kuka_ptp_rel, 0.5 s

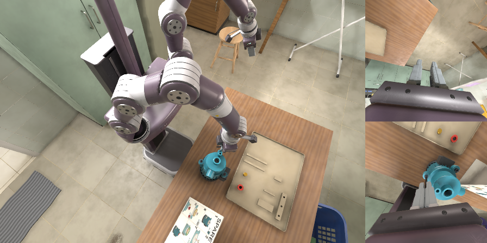R joints -23 24 25 96 0 34 169, 418 -33 270, 0 0 -100, 56 -83 0, 5. L joints 42 -8 20 123 -1 20 -20, 328 430 420, 32 30 -90, -38 91 16, 24. Torso joints 815. Base. Camera 395 -318 1004, -25 37 -89, 86 51 -3

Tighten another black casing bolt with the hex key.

R: PTP_REL {A1 -0.11, A2 -1.84, A3 -0.58, A4 0.58, A5 -0.33, A6 1.52, A7 -27.10}
R: GRIP(0.0)
L: PTP_REL {A1 0.03, A2 -0.02, A3 0.01, A4 0.03, A5 0.05, A6 -0.02, A7 -0.07}
